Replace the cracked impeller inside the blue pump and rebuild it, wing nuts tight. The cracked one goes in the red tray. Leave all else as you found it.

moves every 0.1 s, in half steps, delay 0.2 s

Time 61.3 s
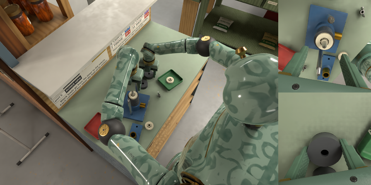C558 R505735427500600500596500473057e571657407 L483687373500600500596500473062e471648304

hold
L500514500
L500532500
L500550500
L500560500e513546495
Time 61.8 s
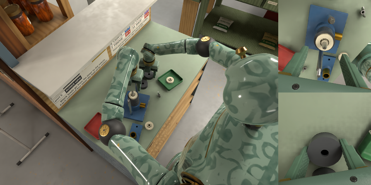C558 R505735427500600500596500473057e570657407 L483688373500600500596500473062e471649304

L501558498500498500500
L501548498
L500536500
L500526500
L500514500
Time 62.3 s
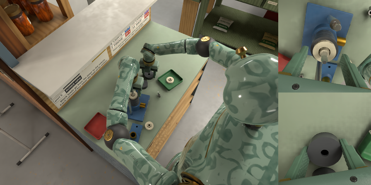C558 R505735427500600500596500473057e570657407 L483703373501600500597499474062e474658303

hold
hold
hold
R500502500500500500519 L501498498500500500460
L501498498500500500460
L500498500500500500460
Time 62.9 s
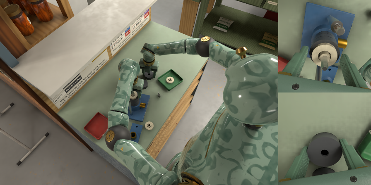C558 R505735427500600500596500473057e570657407 L483706373500600500597500474062e475660302

L500498500500500500490
L500488500500500500490
L500472500500500500490
L500448500
L503430499
L503420499
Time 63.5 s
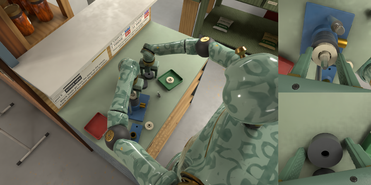C558 R504736427500600500596500473076e570657407 L482705373501600499597499474045e474660302

L501410498502502501500
L498416490500506500500
L495446478499514502500
R499490497 L488466461497526501500
R499470497 L479478439498540499500e460506454
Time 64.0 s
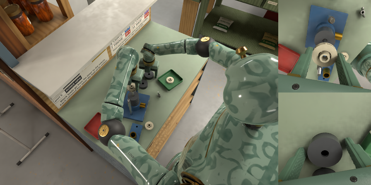C558 R505736427500600500596500473076e570657407 L482686373500600500596500472045e470647303

R495448487 L472498420498554499500e449516431
R488432465 L468526405498568499500e448532415
R477424442 L467548402497576501500e456544408
R470426423 L469566407498576499500e469560407
R467432413 L472576411498574499500e485574411
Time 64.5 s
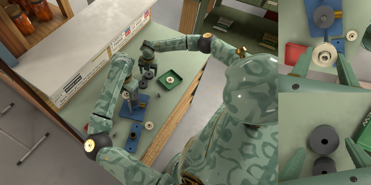C558 R503727424500600500596500473076e572652409 L477683357500600500578500437045e460648289

R465434412 L471580413497574501500e495576409
R466434410e466476488 L470578415499574502500e501568407
R466434410e461476484 L472578415499574502500e511568408
R465434412e457472479 L474580421497570501500e527576413
R465434412 L477584429497562501500
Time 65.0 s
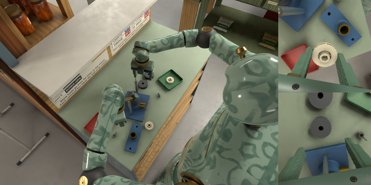C558 R495709403500600500596500473076e567644409 L469701334500600500522500402045e456666266

R466436415 L483586447500546500500
R468438418 L492586471500526500500
R473448431 L498580490
R481462451 L501570498499504502500
R489478472 L502556501e537534498
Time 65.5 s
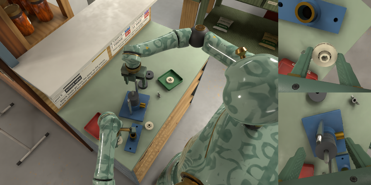C558 R486692381500600500596500473076e555636402 L464723318501600500475500403045e465684248

R495490487 L501540503502500501500
L502524501
L502510501
hold
hold
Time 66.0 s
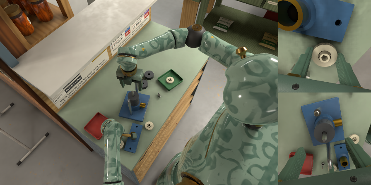C558 R483687373500600500596500473076e551632398 L464736318500600500474500404045e473692247

R500518500
R500540500
R502564501
R502576501e502554496
R502576501
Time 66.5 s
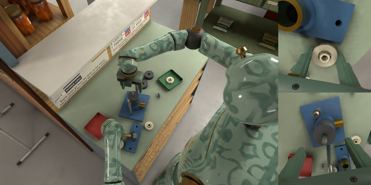C558 R483692373500600500596500473076e551635398 L464736318500600500474500404045e473692247

R500566500
R501548498
R501534498
R500516500
hold
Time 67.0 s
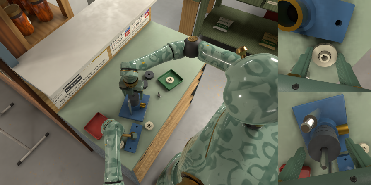C558 R483709373500600500596500473076e551646397 L464736318500600500474500404045e473692247

R500498500
hold
R500500500500500500476 L500502500500500500517
hold
hold
hold
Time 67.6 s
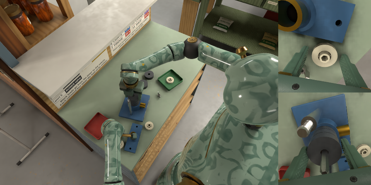C558 R483710374500600500596500473057e551647397 L464737318500600500473500404062e473692247

R500496500
R500482500500500500493
R500464500
R503440499
R503424499500500500504 L501496498
R501414498 L501482498
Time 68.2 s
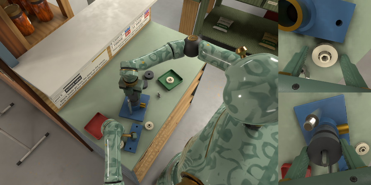C558 R483706374500600500596500473057e551645397 L464737318500600500473500404062e473692247

R504418500 L502464501500498500500
R524442501 L506440512500490500500
R548478501 L510424525500480500500
R570518503 L519422549500462500500
R583548502e560542540 L524430569500446500500
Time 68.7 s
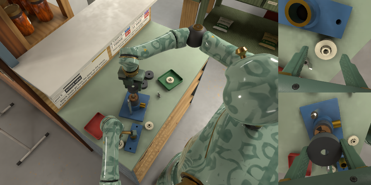C558 R484688374500600500596500473057e552633400 L464730318500600500476500403062e470689248

R588564502 L527438582501434498500
R586566502 L531440584501430498500e481450591
R580572501 L531442584501430498500e490446590
R573578500 L531442584500430500500e497440589
R566582501 L530440585502428501500e504436589
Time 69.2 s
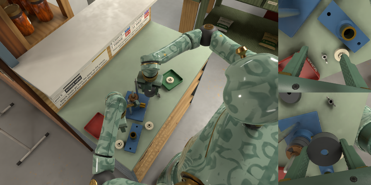C558 R506701374499600500596500473057e568642410 L471711338500600500530500404062e462675267

R560588500 L532442585502430501500e512438586
R545588499 L531442584501430498500
R531584500 L529444583501432498500
R515570501 L527450573503438499500
R506556501 L523458562502448501500
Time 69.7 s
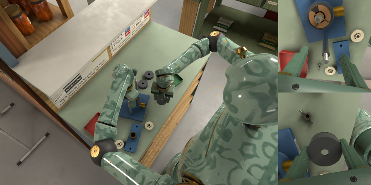C558 R521723375500600500596500473057e581654412 L478696360500600499580499441062e463659290

R501540498 L517468544502462501500
R501528498 L511478528502476501500
R500514500 L505490513503488499500
hold
L500500500500500500500
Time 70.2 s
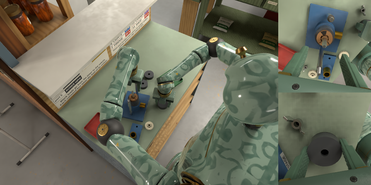C558 R523735375500600500596500473057e583661410 L483688373500600500596500473062e470647303

hold
hold
L501512498
L501528498
L500548500e508540497
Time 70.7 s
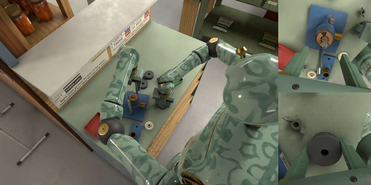C558 R523735375500600500596500473057e583662410 L483688373500600500596500474062e470646304

L500558500e512548494
L500566500
L500564500
L501556498
L500542500
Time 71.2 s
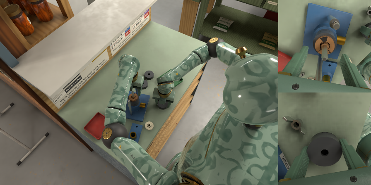C558 R523735375500600500596500473057e583662410 L483702373500600500596500474062e473655303

L500530500
L500522500
L501512498
hold
hold
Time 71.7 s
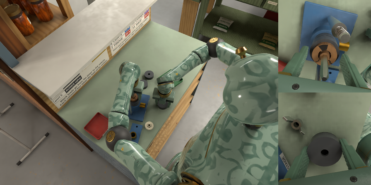C558 R523735375500600500596500473057e583662410 L482711373500600500596500473062e475661302

hold
R501500498500500500517 L500500500500500500460
L500500500500500500460
L500498500500500500460
L500498500500500500490
R500490500 L500488500500500500490
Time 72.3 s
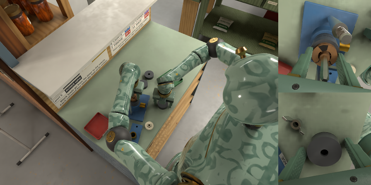C558 R523736375500600500596500473074e583662410 L482711373500600500596500473045e475662302

R500472500 L500472500500500500490
R506456516500508500500 L500450500
R518450540500520500500 L503430499
R530458568500532500500 L503420499
R537470589500542500500 L502418501
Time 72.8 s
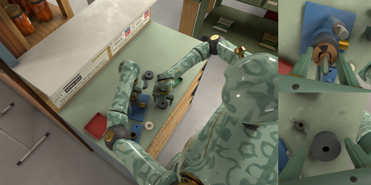C558 R523730377500600500595500470074e584659412 L482707373500600499596500474045e474660302

R541480600500548500500 L502406501
R542484602500548500500 L503408499
R539486599503546499500 L498418495
R535488593501542498500 L491454491498502499500
R528488576500536500500 L477472484498504499500
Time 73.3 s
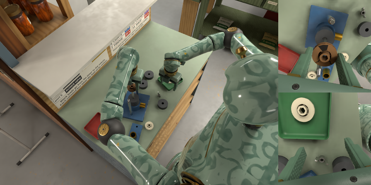C558 R533723401500600499577500436074e600653416 L483686373500600500596500474045e471647304

R519492553500526500500 L462494473500508500500
R512494530503514499500 L449518462500512500500e472530462
L436546453500514500500
L430564451500516500500
R501498498500500500500 L429568450500516500500
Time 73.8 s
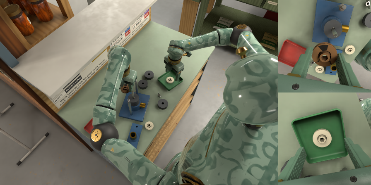C558 R538721416500600500559500419074e609650417 L474684367500600500594500467045e466645299

R501498498 L429570450500516500500
L429568450499516502500
L429568450499516502500
L429568450500516500500
L430568451500514500500
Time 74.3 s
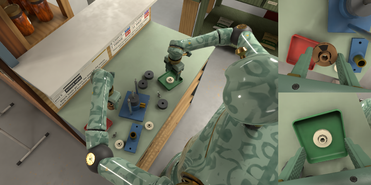C558 R538721416500600500559500419074e609650417 L455702354500600500588500453045e460659285

L436564453500514500500
L446552460499512502500e506530474
L462538473499510502500
L478522485
L490508493502502501500
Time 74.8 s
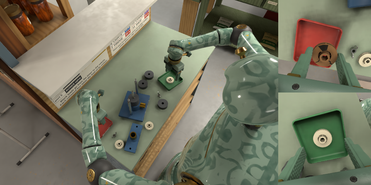C558 R538721416500600500559500419074e609650417 L439718343500600499582499443045e460669275

hold
hold
hold
L502498501
hold
L502498501
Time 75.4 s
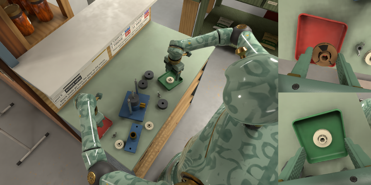C558 R538721416500600500559500419074e609650417 L437720341500600500581500442045e460670273

L502498501
L502498501
hold
hold
R497518501500498500488 L499512502
R494536504 L498528504
